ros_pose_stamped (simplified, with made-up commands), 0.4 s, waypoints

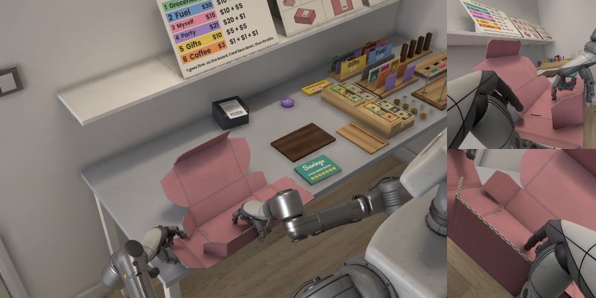R 603 8 9, 9 3 -100, 98 20 10, 56, tips 11 5 134, 16 108 133, 7 47 80, -11 44 71. L 641 239 67, -6 -64 -77, -63 62 -46, 34, tips 13 -16 134, 16 -84 136, 7 -47 80, -11 -44 71. Base. Camera -199 664 1198, 63 -45 -63, -60 -80 -3
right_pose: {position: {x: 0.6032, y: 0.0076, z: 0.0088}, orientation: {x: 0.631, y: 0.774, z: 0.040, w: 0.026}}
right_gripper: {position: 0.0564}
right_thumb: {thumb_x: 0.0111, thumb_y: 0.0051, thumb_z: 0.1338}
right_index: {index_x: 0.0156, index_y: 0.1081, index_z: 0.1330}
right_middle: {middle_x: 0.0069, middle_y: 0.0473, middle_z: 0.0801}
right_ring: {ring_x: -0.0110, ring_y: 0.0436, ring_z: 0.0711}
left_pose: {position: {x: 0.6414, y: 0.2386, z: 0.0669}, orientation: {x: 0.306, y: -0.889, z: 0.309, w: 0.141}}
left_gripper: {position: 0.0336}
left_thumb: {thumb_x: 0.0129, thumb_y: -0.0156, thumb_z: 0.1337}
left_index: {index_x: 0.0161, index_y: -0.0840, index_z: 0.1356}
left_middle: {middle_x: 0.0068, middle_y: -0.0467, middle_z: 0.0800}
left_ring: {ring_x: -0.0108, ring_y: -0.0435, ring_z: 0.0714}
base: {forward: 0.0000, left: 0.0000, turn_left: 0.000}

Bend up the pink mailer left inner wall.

right_pose: {position: {x: 0.5958, y: 0.0064, z: -0.0119}, orientation: {x: 0.631, y: 0.776, z: 0.001, w: 0.003}}
right_gripper: {position: 0.0417}
right_thumb: {thumb_x: 0.0112, thumb_y: 0.0062, thumb_z: 0.1343}
right_index: {index_x: 0.0201, index_y: 0.0648, index_z: 0.1320}
right_middle: {middle_x: 0.0069, middle_y: 0.0473, middle_z: 0.0802}
right_ring: {ring_x: -0.0110, ring_y: 0.0437, ring_z: 0.0711}
left_pose: {position: {x: 0.6696, y: 0.2415, z: 0.0666}, orientation: {x: 0.415, y: -0.828, z: 0.302, w: 0.227}}
left_gripper: {position: 0.0378}
left_thumb: {thumb_x: 0.0129, thumb_y: -0.0142, thumb_z: 0.1337}
left_index: {index_x: 0.0161, index_y: -0.0890, index_z: 0.1356}
left_middle: {middle_x: 0.0068, middle_y: -0.0467, middle_z: 0.0801}
left_ring: {ring_x: -0.0108, ring_y: -0.0435, ring_z: 0.0715}
base: {forward: 0.0002, left: 0.0000, turn_left: 0.000}
